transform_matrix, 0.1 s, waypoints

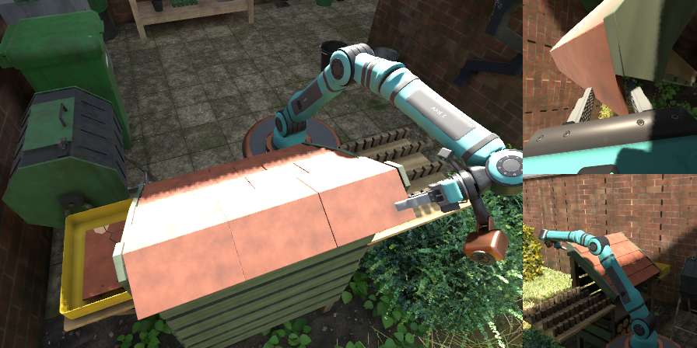R 661 579 1027, 43 -73 -53, -73 6 -68, 56. Base. Camera 1204 502 1630, -57 -34 -75, -51 86 0
matrix: -0.534 -0.726 0.433 0.661 -0.679 0.063 -0.732 0.579 0.504 -0.685 -0.527 1.027; gripper: 0.056
base: 0.000 0.000 0.000

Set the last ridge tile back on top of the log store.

matrix: -0.538 -0.723 0.434 0.655 -0.670 0.055 -0.741 0.592 0.512 -0.689 -0.513 1.036
